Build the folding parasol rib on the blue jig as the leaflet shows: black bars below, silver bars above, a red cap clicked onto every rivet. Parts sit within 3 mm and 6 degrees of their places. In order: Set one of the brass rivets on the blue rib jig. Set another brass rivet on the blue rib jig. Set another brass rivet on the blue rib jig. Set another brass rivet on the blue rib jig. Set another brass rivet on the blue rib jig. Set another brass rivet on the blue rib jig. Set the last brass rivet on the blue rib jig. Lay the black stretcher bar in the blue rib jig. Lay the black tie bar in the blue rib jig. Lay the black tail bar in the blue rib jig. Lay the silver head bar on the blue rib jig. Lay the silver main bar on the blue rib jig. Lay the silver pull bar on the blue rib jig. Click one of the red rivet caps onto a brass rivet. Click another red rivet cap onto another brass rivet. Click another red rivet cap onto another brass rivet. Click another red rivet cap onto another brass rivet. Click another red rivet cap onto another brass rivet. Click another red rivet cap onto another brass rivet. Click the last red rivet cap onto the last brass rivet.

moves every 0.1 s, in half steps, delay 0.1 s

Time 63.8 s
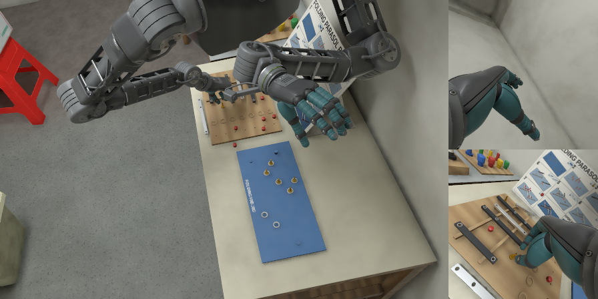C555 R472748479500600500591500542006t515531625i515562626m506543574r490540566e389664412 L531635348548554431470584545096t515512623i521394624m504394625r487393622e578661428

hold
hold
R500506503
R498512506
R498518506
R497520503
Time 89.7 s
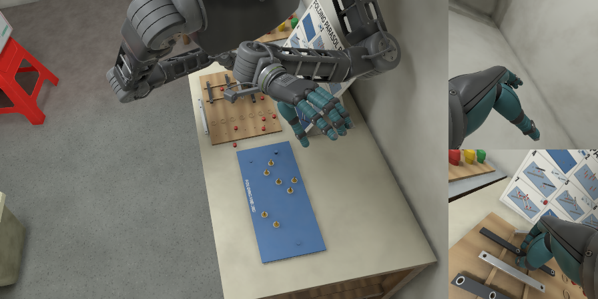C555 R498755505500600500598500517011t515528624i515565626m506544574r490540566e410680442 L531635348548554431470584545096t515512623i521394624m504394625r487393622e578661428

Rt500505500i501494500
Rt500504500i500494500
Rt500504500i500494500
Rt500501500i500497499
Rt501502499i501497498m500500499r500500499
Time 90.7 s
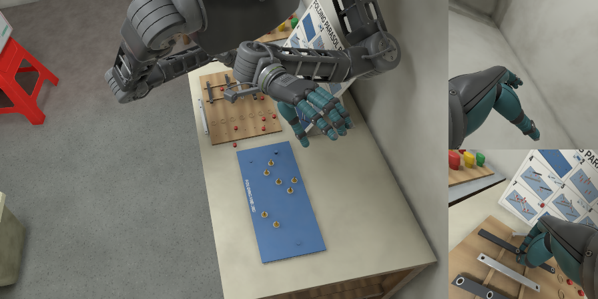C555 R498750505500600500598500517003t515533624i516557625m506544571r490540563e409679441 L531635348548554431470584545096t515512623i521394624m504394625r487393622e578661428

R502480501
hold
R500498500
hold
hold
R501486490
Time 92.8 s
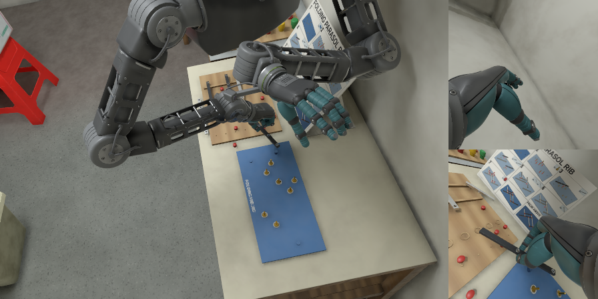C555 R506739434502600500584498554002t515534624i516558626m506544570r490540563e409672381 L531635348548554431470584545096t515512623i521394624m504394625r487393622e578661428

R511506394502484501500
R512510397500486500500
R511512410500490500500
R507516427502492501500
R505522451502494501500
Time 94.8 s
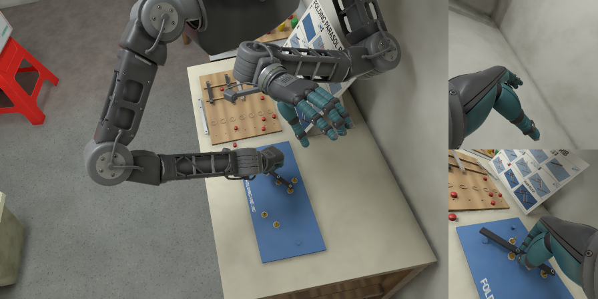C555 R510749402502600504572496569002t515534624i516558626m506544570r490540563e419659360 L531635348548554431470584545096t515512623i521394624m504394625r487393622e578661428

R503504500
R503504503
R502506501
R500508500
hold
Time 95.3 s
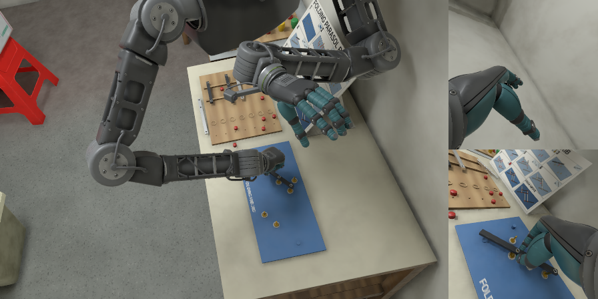C555 R511751402502600504572496570002t515534624i516558626m506544570r490540563e420660360 L531635348548554431470584545096t515512623i521394624m504394625r487393622e578661428

hold
hold
hold
hold
R500498500500498500500
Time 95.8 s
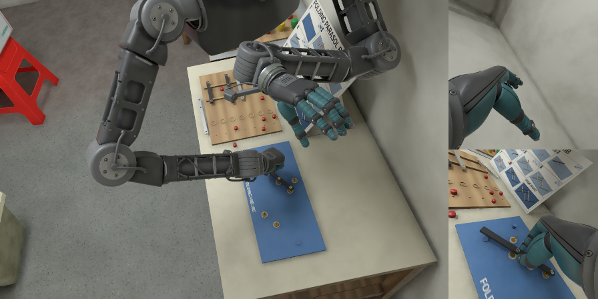C555 R510751402502600504572496570002t515534624i516558626m506544570r490540563e420660360 L531635348548554431470584545096t515512623i521394624m504394625r487393622e578661428

R500500500500496500500
R500500500500494500500
R500502500
R501502498500500500500
R500502500500506500500
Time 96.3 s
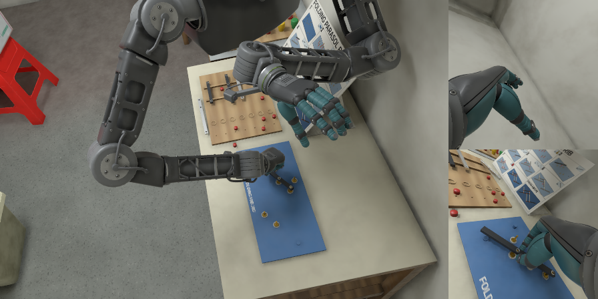C555 R511752402502600504569496572002t515534624i516558626m506544570r490540563e420660360 L531635348548554431470584545096t515512623i521394624m504394625r487393622e578661428

R500502500500510500500
R497502500
R497502500
R500502500500498500500
R500502500500496500500
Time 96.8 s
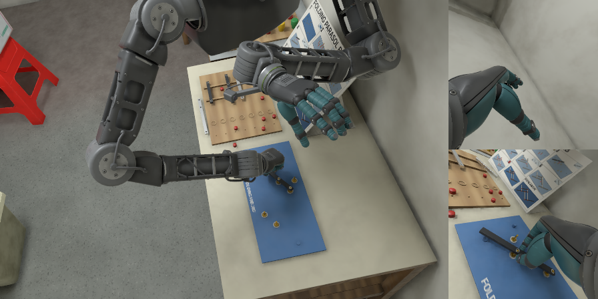C555 R510752402502600504573496569002t515534624i516558626m506544570r490540563e419661360 L531635348548554431470584545096t515512623i521394624m504394625r487393622e578661428

hold
hold
R500508500t499502500i500497499
R502514501
R502514501
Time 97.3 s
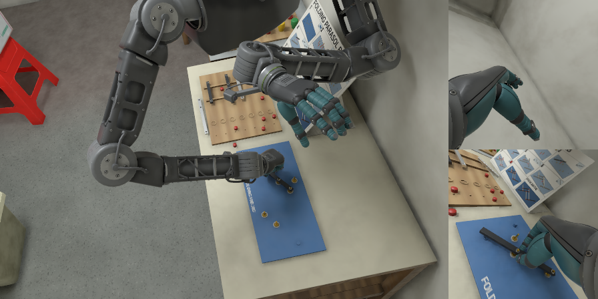C555 R510753402502600504571496570003t515533624i516558626m506544570r490540563e420661360 L531635348548554431470584545096t515512623i521394624m504394625r487393622e578661428

R500510500t500502499
R500506500t500501500i500499500
Rt500499500i500501500
Rt500497500i499504500
Rt500495500i499506500
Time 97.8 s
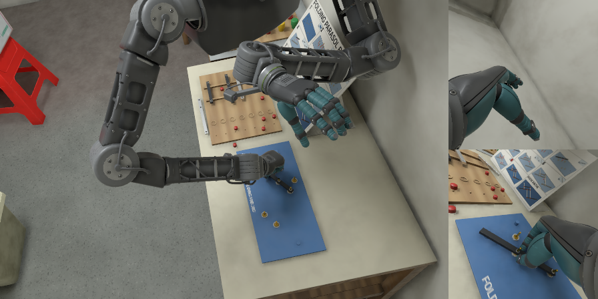C555 R510755402502600504571496570004t515532625i516558626m506544570r490540563e421662361 L531635348548554431470584545096t515512623i521394624m504394625r487393622e578661428

Rt500494500i499508500m500500502r500500501
Rt500498500i499505500r500500502
Ri500503500m500500502r500500503
R500498500m500500502
R500488500
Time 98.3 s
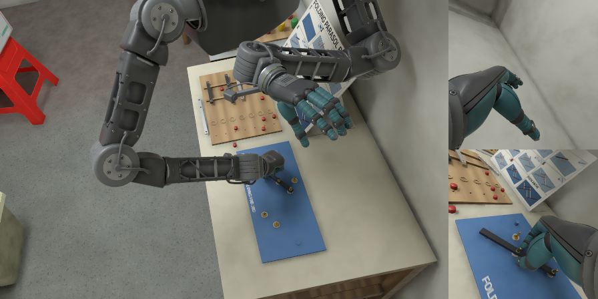C555 R510755402502600504571496570012t515528624i515565626m506544573r490540565e421662361 L531635348548554431470584545096t515512623i521394624m504394625r487393622e578661428

R498478499
R498468499
R501464498
R501470498
R500480500
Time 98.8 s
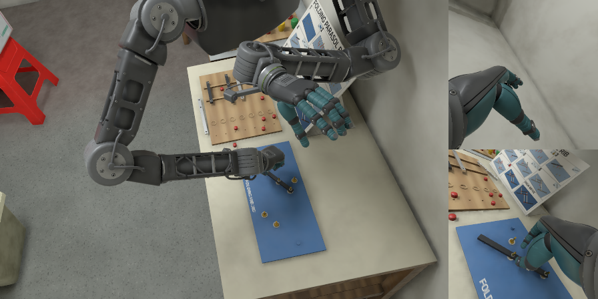C555 R510748402502600504571496570012t515528624i515566626m507544574r490540566e419659360 L531635348548554431470584545096t515512623i521394624m504394625r487393622e578661428

R500490500
hold
hold
hold
R492486512
R485474527500502500500
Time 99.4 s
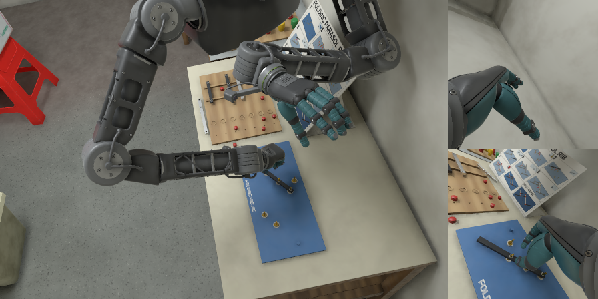C555 R510746402502600504571496570012t515528624i515566626m507544574r490540566e418658359 L531635348548554431470584545096t515512623i521394624m504394625r487393622e578661428

R473474550500506500500
R462480573500508500500
R452486590499510502500
R448492598499514502500
R449496601500518500500
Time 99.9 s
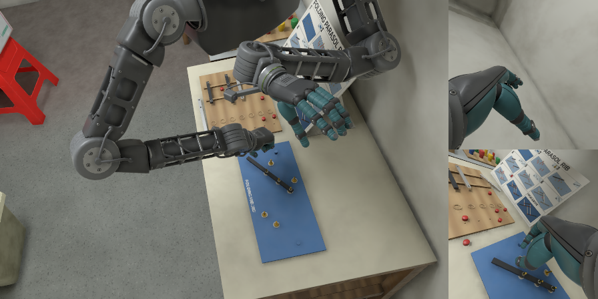C555 R502741417501600503575497566012t515528624i515566626m507544574r490540566e410658365 L531635348548554431470584545096t515512623i521394624m504394625r487393622e578661428

R449496601498520499500
R447498599497522500500
R448498598499524502500
R448500598499524502500
R447500599497524500500e456498589
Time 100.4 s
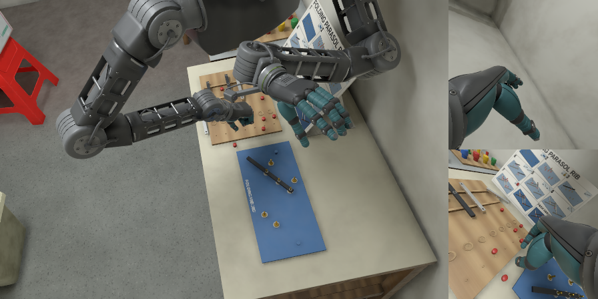C555 R488740444501600503587498550012t515528624i515566626m507544574r490540566e396661384 L531635348548554431470584545096t515512623i521394624m504394625r487393622e578661428

R449500601497524500500
R450500599497524500500
R447500599499522502500
R447502599499520502500
R447504599497516500500e486486578
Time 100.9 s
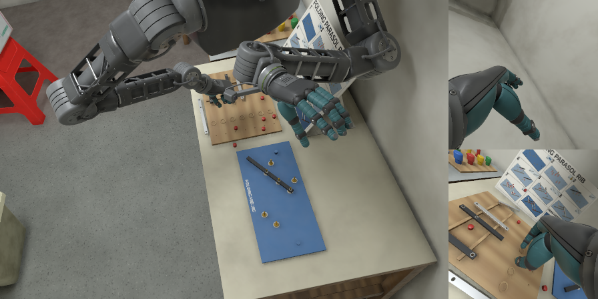C555 R473740471501600501595499530012t515528624i515566626m507544574r490540566e385658409 L531635348548554431470584545096t515512623i521394624m504394625r487393622e578661428

R451508598497514500500
R456514586499510502500
R463520571500508500500
R477526546
R488530524500502500500
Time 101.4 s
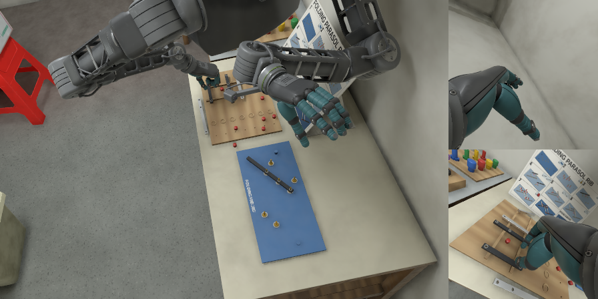C555 R460743495500600500598500518012t515528624i515566626m507544574r490540566e383656427 L531635348548554431470584545096t515512623i521394624m504394625r487393622e578661428

R495530509
R499524502
R500518500
R500512500
R500506500
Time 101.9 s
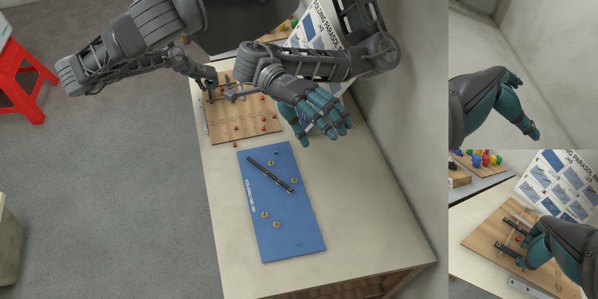C555 R458750498500600500598500517012t515528624i515566626m507544574r490540566e385659430 L531635348548554431470584545096t515512623i521394624m504394625r487393622e578661428

hold
hold
R500508500
R500516500
R500518500
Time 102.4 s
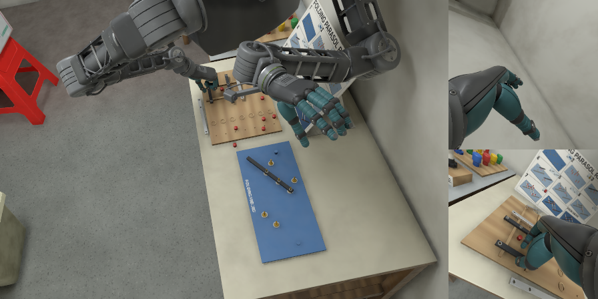C555 R458752498500600500598500517012t515528624i515566626m507544574r490540566e386659430 L531635348548554431470584545096t515512623i521394624m504394625r487393622e578661428

R500514500
R500508500
hold
hold
Rt500505500i500493500
hold
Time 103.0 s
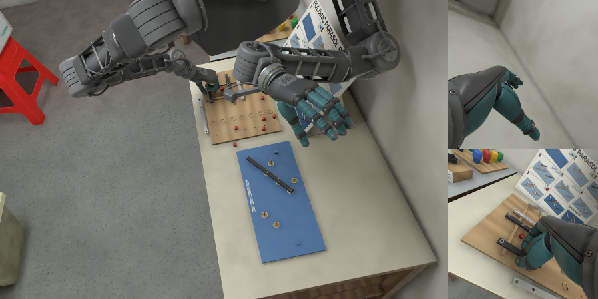C555 R458754498500600500598500517012t515528624i515566626m507544574r490540566e387661431 L531635348548554431470584545096t515512623i521394624m504394625r487393622e578661428

Rt500505500i500493500
Rt500505500i501493500
Rt500505500i501493500
Rt501502499i501496498
Rt501502499i501496498m500500499r500500499
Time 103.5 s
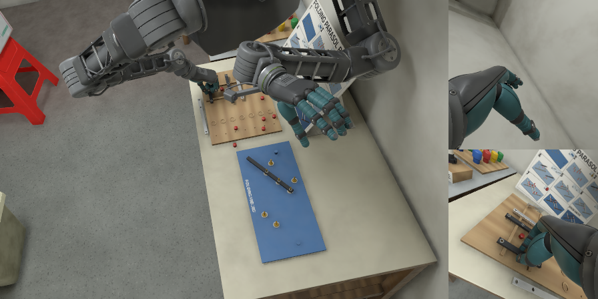C555 R459754498500600500598500517002t515534625i516557627m506544574r490540566e387661431 L531635348548554431470584545096t515512623i521394624m504394625r487393622e578661428

R498492499m500500498r500500498
R501480498
R500472500t500503499m500500498r500500498
R500470500
R500474500
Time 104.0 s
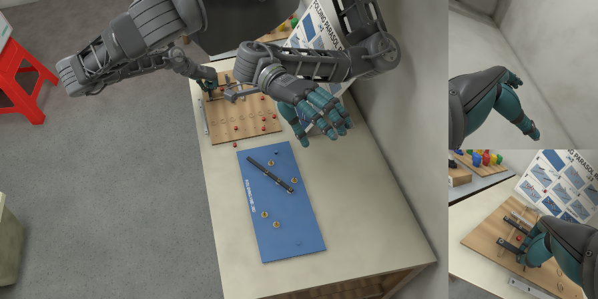C555 R458750498500600500598500517003t515533625i516557626m507544572r490540564e386659430 L531635348548554431470584545096t515512623i521394624m504394625r487393622e578661428

R500482500
R500490500
hold
hold
hold
R505486494
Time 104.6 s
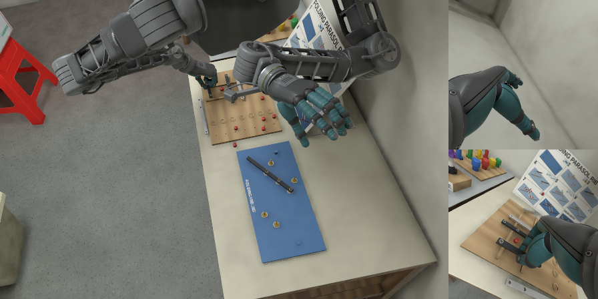C555 R458746498500600500598500517003t515533624i516557626m507544571r490540563e384657429 L531635348548554431470584545096t515512623i521394624m504394625r487393622e578661428

R513472482
R525470458500496500500
R539476436500494500500
R552482421500492500500
R557488415498490499500e508518444
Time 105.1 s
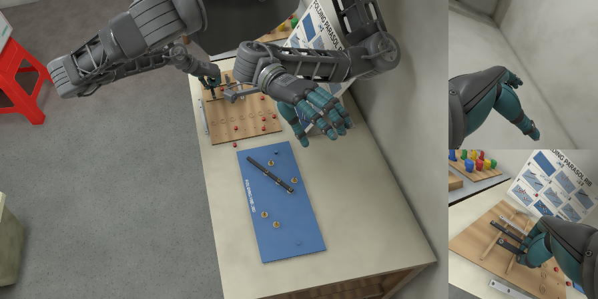C555 R464741490500600500598500519003t515533624i516557626m507544571r490540563e383655424 L531635348548554431470584545096t515512623i521394624m504394625r487393622e578661428

R560494411498486499500
R560496411501484498500
R560498411501484498500
R558500410500482497500
R558500410501480498500
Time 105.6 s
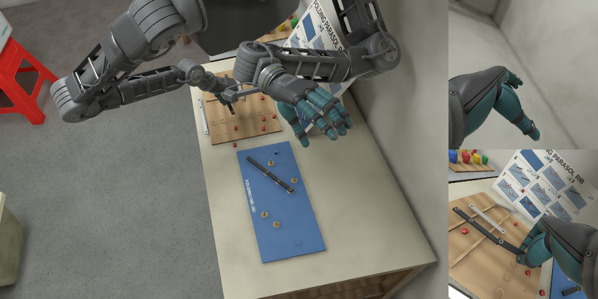C555 R480739466501600500595499532003t515533624i516557626m507544571r490540563e387662408 L531635348549554431470584545096t515512623i521394624m504394625r487393622e578661428

R558500410501478498500
R560500411501478498500
R558500413500478500500
R557500412500480500500
R557502412501480498500
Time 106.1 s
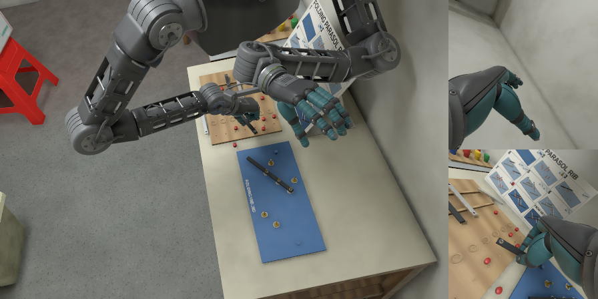C555 R496739442503600500587498550003t515533624i516557626m507544571r490540563e399667386 L531635348549554431470584545096t515512623i521394624m504394625r487393622e578661428

R557502412501482498500
R560502411501484498500
R558506413502486501500
R557510415502488501500
R549512427501490498500
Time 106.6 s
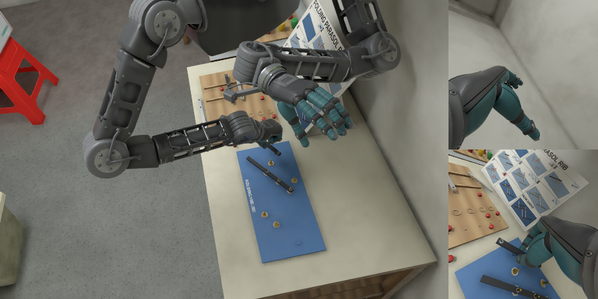C555 R512740418503600501577497563003t515533624i516557626m507544571r490540563e414666368 L531635348549554431470584545096t515512623i521394624m504394625r487393622e578661428

R538516443501492498500
R525522461500496500500e531498482
R518524476500498500500
R508522488
R500520497
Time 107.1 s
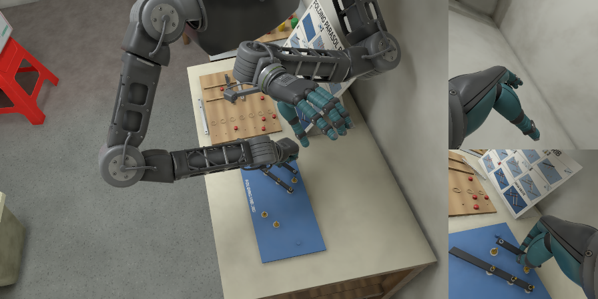C555 R522744404503600502573496568003t515533624i516557626m507544571r490540563e424665362 L531635348548554431470584545096t515512623i521394624m504394625r487393622e578661428

R499516502
R500512500
R500506500
hold
hold
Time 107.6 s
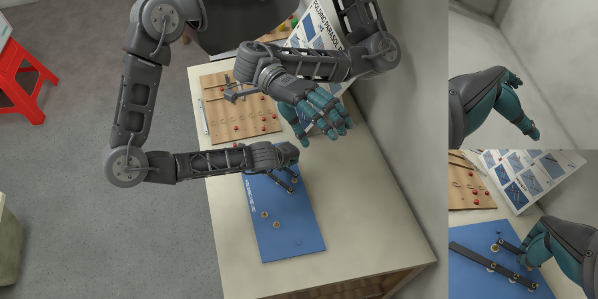C555 R522748403503600502573496568003t515533624i516557626m507544571r490540563e425666362 L531635348548554431470584545096t515512623i521394624m504394625r487393622e578661428

R499502502
R497504500
R497506500
R500506500
R502506501
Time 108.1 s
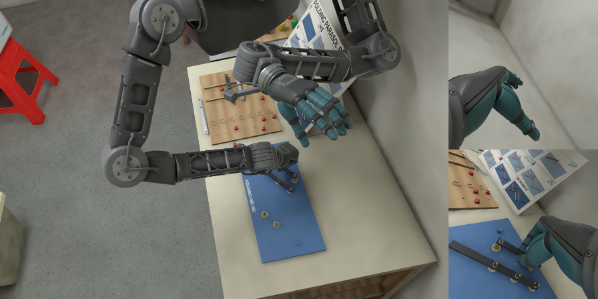C555 R522749404503600502573496568003t515533624i516557626m507544571r490540563e425667362 L531635348548554431470584545096t515512623i521394624m504394625r487393622e578661428

R502504501
R502504501
R503504500
R502506501
R500508500
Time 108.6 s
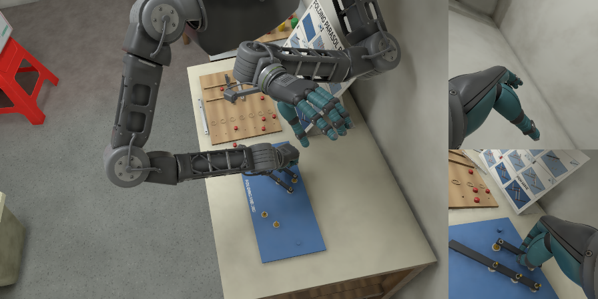C555 R522750404503600502573496568003t515533624i516557626m507544571r490540563e426667363 L531635348548554431470584545096t515512623i521394624m504394625r487393622e578661428

hold
Rt501503499
R500500500
hold
hold
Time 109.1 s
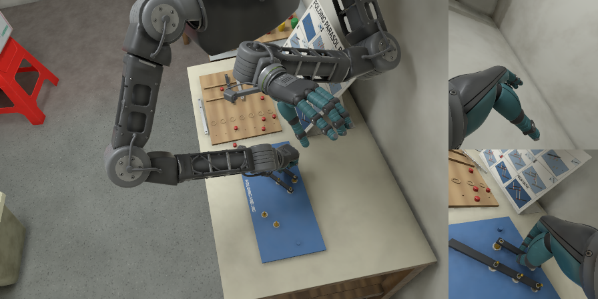C555 R522751404503600502573496568003t515533624i516557626m507544571r490540563e426668363 L531635348548554431470584545096t515512623i521394624m504394625r487393622e578661428

R500504500
R500510500
R500514500
R500514500
R500512500
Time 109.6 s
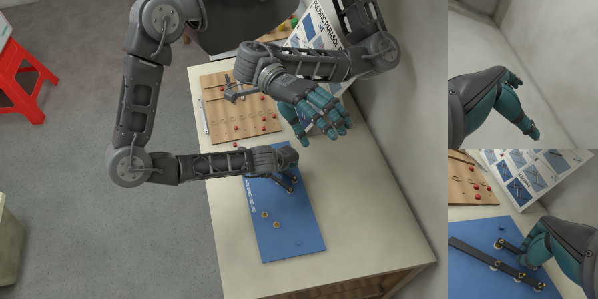C555 R522754404503600502573496568003t515533624i516557626m507544571r490540563e427668363 L531635348548554431470584545096t515512623i521394624m504394625r487393622e578661428

R500508500i500498499
R500504500t500501500i500499500
Rt500499500i500501500
Rt500496500i500503500
Rt500495500i499505500
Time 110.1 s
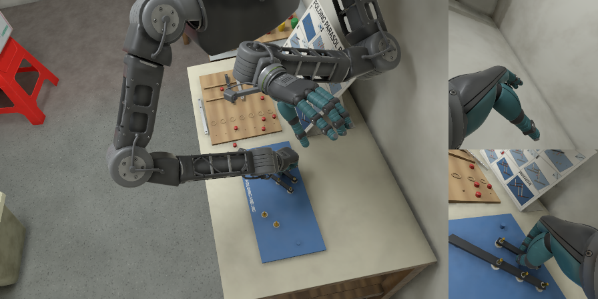C555 R522755404503600502573496568004t515532624i516558626m507544571r490540563e427669364 L531635348548554431470584545096t515512623i521394624m504394625r487393622e578661428

Rt500494500i499508500m500500501r500500501
Rt500499500m500500502r500500502
hold
R500498500i500501500m500500502r500500502
R500490500
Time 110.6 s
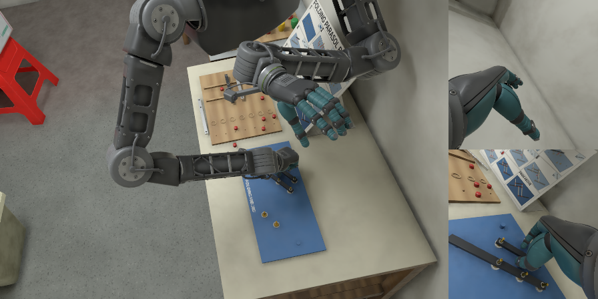C555 R522755404503600502573496568012t515528624i515566626m507544573r490540565e427669364 L531635348548554431470584545096t515512623i521394624m504394625r487393622e578661428

R500478500
R498468499
R498466499
R500472500
R502480501
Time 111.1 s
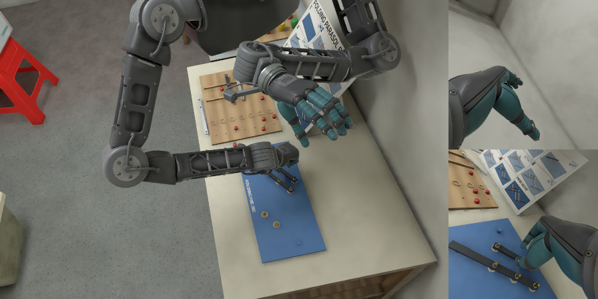C555 R522748404503600502573496568011t515528624i515566626m507544574r490540566e425667363 L531635348548554431470584545096t515512623i521394624m504394625r487393622e578661428

R500490500
R500496500
hold
hold
R497488510500502500500
R489476525500504500500
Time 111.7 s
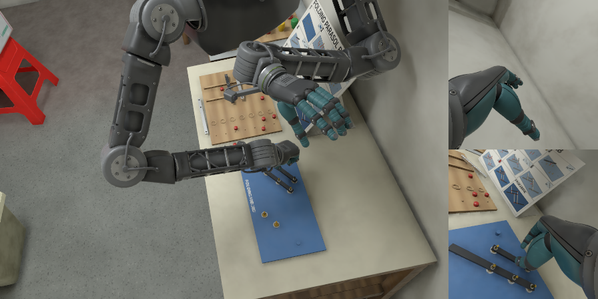C555 R522746404503600502573496568011t515528624i515566626m507544574r490540566e425666362 L531635348548554431470584545096t515512623i521394624m504394625r487393622e578661428

R476474550499506502500
R467478572499508502500
R460484590500510500500
R457490597500512500500
R456496601500516500500
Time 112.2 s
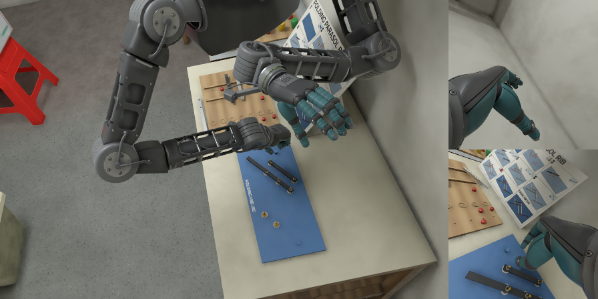C555 R515741419503600501577497563011t515528624i515566626m507544574r490540566e417668368 L531635348548554431470584545096t515512623i521394624m504394625r487393622e578661428

R456498601499518502500
R457498600500520503500
R457498600499524502500
R457500600499524502500
R456498601500524500500
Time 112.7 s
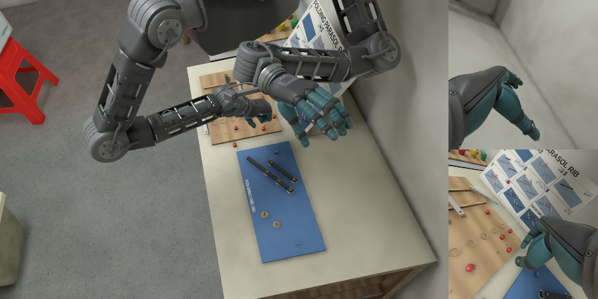C555 R503740446502600500587498548011t515528624i515566626m507544574r490540566e405674389 L531635348548554431470584545096t515512623i521394624m504394625r487393622e578661428

R455500599500524500500
R455500599499522502500
R457502600499520502500e472484592
R457502600499518502500e478480584
R457506600499514502500e484478581
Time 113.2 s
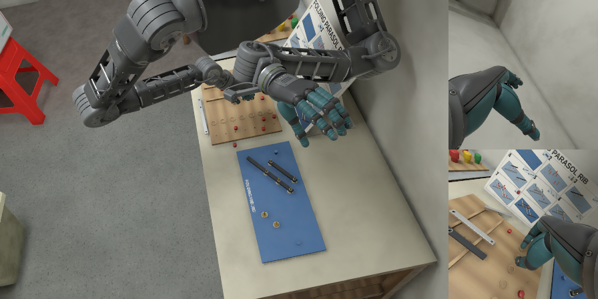C555 R490740473501600501596499529011t515528624i515566626m507544574r490540566e394671416 L531635348548554431470584545096t515512623i521394624m504394625r487393622e578661428

R457510597500512500500e489478575
R463514584500510500500e496486560
R470520566500508500500
R482528543
R492530522
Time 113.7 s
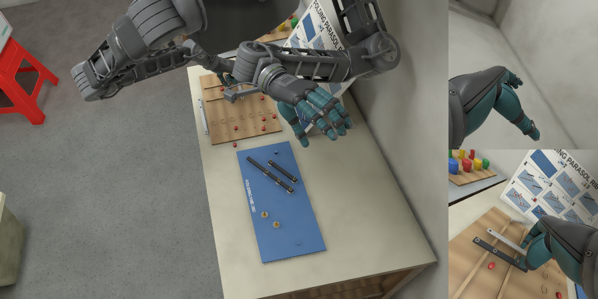C555 R480743497500600500598500518011t515528624i515565626m507544574r490540566e392667434 L531635348548554431470584545096t515512623i521394624m504394625r487393622e578661428

R496528507
R499522502
R500516500
R500512500
R501508498
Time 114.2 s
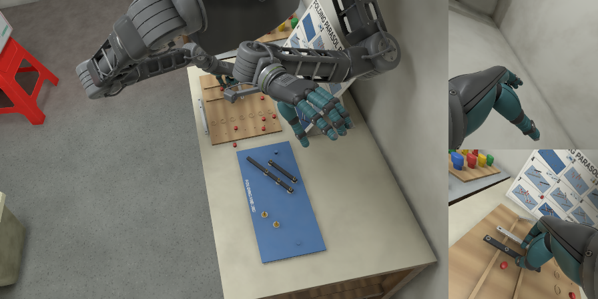C555 R478750500500600500598500518011t515528624i515565626m507544574r490540566e394668436 L531635348548554431470584545096t515512623i521394624m504394625r487393622e578661428

hold
hold
hold
R500508500
R500516500
R500518500
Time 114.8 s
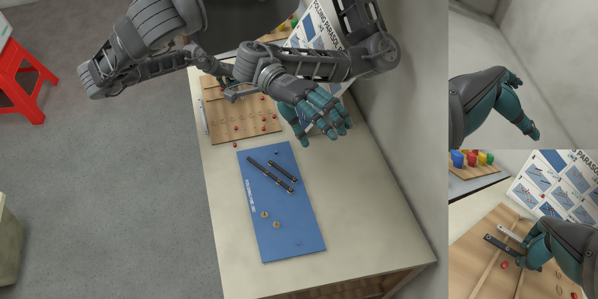C555 R478751500500600501598500518011t515528624i515565626m507544574r490540566e395669436 L531635348548554431470584545096t515512623i521394624m504394625r487393622e578661428

R500514500500502500500
hold
R500502500
hold
Rt500505500i500493500
hold
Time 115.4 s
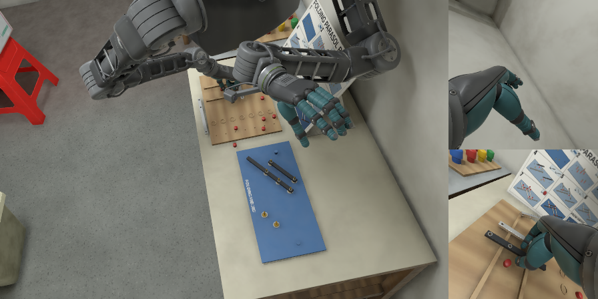C555 R478754500500600500599500517011t515528624i515565626m507544574r490540566e395669436 L531635348548554431470584545096t515512623i521394624m504394625r487393622e578661428

Ri501493499
Rt500504500i501493500
Rt500504500i501494500
Rt500502499i500497499
Rt500504498i500496497m500500498r500500498
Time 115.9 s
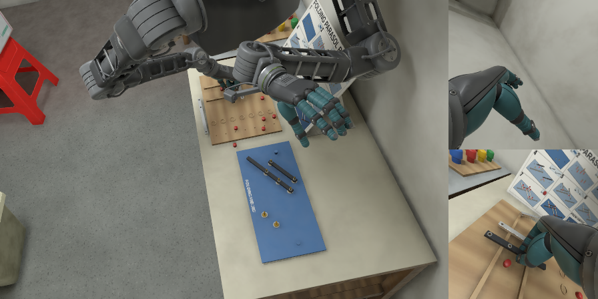C555 R479754500500600500599500517002t515533625i516557627m507544574r490540566e395670436 L531635348548554431470584545096t515512623i521394624m504394625r487393622e578661428

Rm500500497r500500497
R500494500t500508498i501493498m500500497
R500484500m500500497r500500497
R500476500
R500470500t501507499i501492498m500500497r500501498
